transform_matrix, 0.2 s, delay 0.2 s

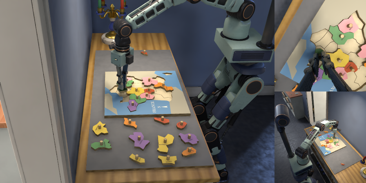R 642 262 882, 0 0 -100, -64 -77 0, 10. Base. Camera 692 1477 1650, -8 -83 -55, -100 8 3
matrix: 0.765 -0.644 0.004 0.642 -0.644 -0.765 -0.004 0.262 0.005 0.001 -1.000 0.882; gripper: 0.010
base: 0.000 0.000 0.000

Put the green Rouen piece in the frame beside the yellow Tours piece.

matrix: 0.767 -0.642 0.006 0.643 -0.642 -0.767 -0.001 0.262 0.005 -0.003 -1.000 0.876; gripper: 0.000
